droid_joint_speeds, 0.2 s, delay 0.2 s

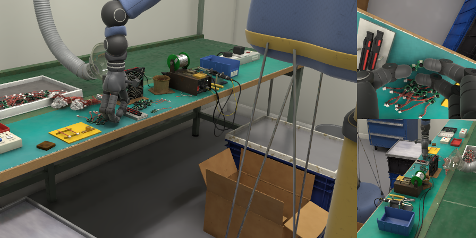R joints 80 8 -118 81 -58 -4 51, 730 73 10, -2 2 -100, -38 92 3, 13, tips 0 -20 159, 15 21 161, -15 9 159. Torso joints 851. Camera -361 928 574, 63 -68 -37, -72 -69 4

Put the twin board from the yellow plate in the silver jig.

[0.09, 0.19, 0.04, 0.07, -0.03, 0.04, 0.40, 1.00, 0.000, 0.000, 0.000, 0.000, 0.000, 0.000, 0.000, 0.000, 0.000, -0.008]
